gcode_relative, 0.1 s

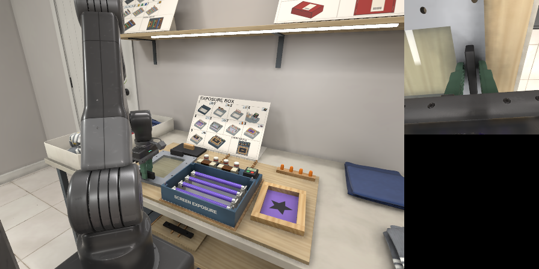R 395 237 840, 0 0 -100, -100 -7 0, 20. Base. Camera -158 -326 1286, 82 46 -34, 49 -87 0

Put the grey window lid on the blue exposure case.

G91 G1 X0.0 Y0.0 Z0.0 A0.0 B0.0 C0.0 S0.3
